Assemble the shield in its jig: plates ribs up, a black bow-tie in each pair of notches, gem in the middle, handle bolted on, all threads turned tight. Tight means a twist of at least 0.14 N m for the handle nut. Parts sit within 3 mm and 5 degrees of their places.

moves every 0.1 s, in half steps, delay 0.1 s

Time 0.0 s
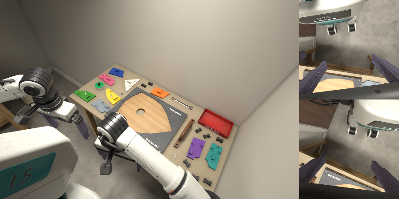C550 R487655296500600500405500530128e544613254 L435643321500600500404500529128e365601312

hold
R500496500 L500496500
R500486500e500486500 L500486500e500486500
R500474500e500472500 L500474500e500470500
R500462500e500460500 L500462500e500460500
R500452500e498456499 L500452500e503458500
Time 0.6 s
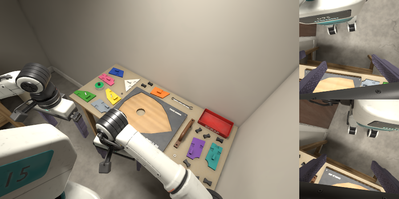C550 R487651296500600500405500530128e544609254 L435638321500600500404500529128e366598311

R500448500e497454500 L500448500e503458500
R500454500e500458500 L500454500e503458500
R500460500e500460500 L500460500e500458500
R500462500e500460500 L500460500e500460500
R500460500e500460500 L500460500e500460500
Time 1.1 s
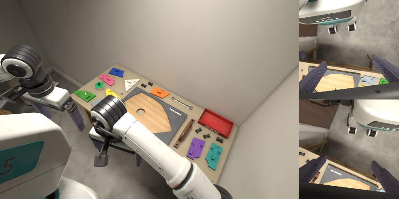C550 R487638296500600500405500530128e543598254 L435625321500600500404500529128e366587311

R500460500e500460500 L500460500e500460500
R500458500e500458500 L500460500e500460500
R500460500e500460500 L500462500e500460500
R500462500e500460500 L500462500e500460500
R500462500e500460500 L500460500e500460500
